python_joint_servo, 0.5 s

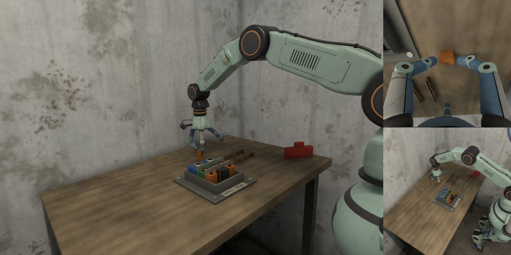R joints 1 53 61 0 58 37, 631 -8 60, -1 0 -100, 79 -61 0, 99, tips 0 -30 146, 26 16 147, -97 56 127. Torso joints 275. Base. Camera -130 624 397, 77 -59 -24, -62 -78 -6
arm.servo_j([0.013, 0.933, 1.069, 0.001, 1.008, 0.646])
arm.gripper.move(0.099)
arm.move_thumb(0.000, -0.030, 0.146)
arm.move_index(0.026, 0.016, 0.147)
arm.move_middle(-0.097, 0.056, 0.127)
torso.move(0.275)
base.move(0.000, 0.000, 0.000)

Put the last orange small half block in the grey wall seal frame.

arm.servo_j([0.012, 0.945, 1.071, 0.002, 0.994, 0.646])
arm.gripper.move(0.098)
arm.move_thumb(0.000, -0.027, 0.146)
arm.move_index(0.024, 0.014, 0.147)
